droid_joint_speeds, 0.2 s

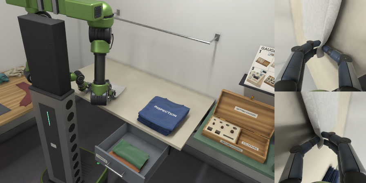R joints -26 -22 101 -7 -65 28, 424 -119 838, 82 1 -58, 58 -1 82, 2, tips 0 -8 143, 12 10 145, -12 10 145. L joints -27 -22 100 -8 -65 29, 425 121 838, 82 0 -57, -57 1 -82, 1, tips 0 12 143, 12 -7 145, -12 -6 146. Torso joints 748. Base. Camera -904 -853 1854, 79 30 -53, 41 -91 8

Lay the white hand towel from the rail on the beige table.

[-0.14, -0.12, 0.05, -0.04, 0.06, 0.16, 1.00, 0.000, 0.000, 0.000, 0.000, 0.000, 0.000, 0.000, 0.000, 0.000, -0.13, -0.14, 0.07, -0.04, 0.05, 0.15, 1.00, 0.000, 0.000, 0.000, 0.000, 0.000, 0.000, 0.000, 0.000, 0.000, 0.000, 0.000, 0.000, 0.00]
